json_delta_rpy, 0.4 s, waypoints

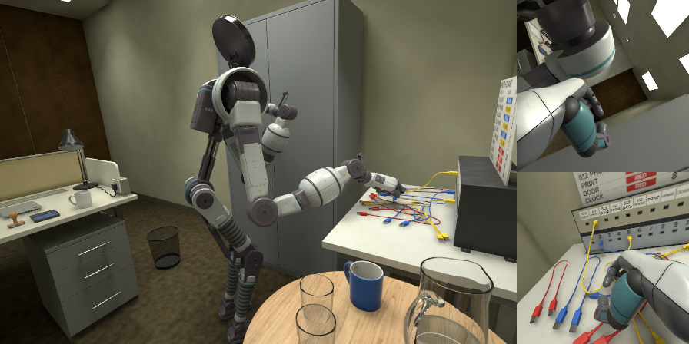R 666 -444 819, 64 27 -72, 40 -92 0, 10, tips 24 37 133, 27 80 135, 9 54 93. L 314 238 1276, 17 97 18, 98 -18 1, 7, tips 24 -39 133, 26 -78 136, 9 -54 93. Base. Camera -336 -1247 1251, 38 89 -24, 91 -40 -7

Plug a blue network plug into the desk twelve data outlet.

{"right": {"position": {"x": 10.4, "y": -3.1, "z": -29.4}, "rotation": {"roll": -0.7, "pitch": 0.9, "yaw": -2.0}, "grip": 0.09, "thumb": {"thumb_x": 0.1, "thumb_y": -0.3, "thumb_z": 0.0}, "index": {"index_x": 0.0, "index_y": 0.2, "index_z": 0.0}, "middle": {"middle_x": 0.0, "middle_y": -0.1, "middle_z": 0.2}}, "left": {"position": {"x": -0.5, "y": -0.7, "z": 0.3}, "rotation": {"roll": 0.1, "pitch": 0.0, "yaw": 0.0}, "thumb": {"thumb_x": 0.1, "thumb_y": 0.0, "thumb_z": 0.0}, "index": {"index_x": 0.0, "index_y": 0.2, "index_z": -0.7}, "middle": {"middle_x": 0.0, "middle_y": -0.1, "middle_z": -0.8}}, "base": {"forward": -0.1, "left": -0.1, "turn_left": 0.0}}
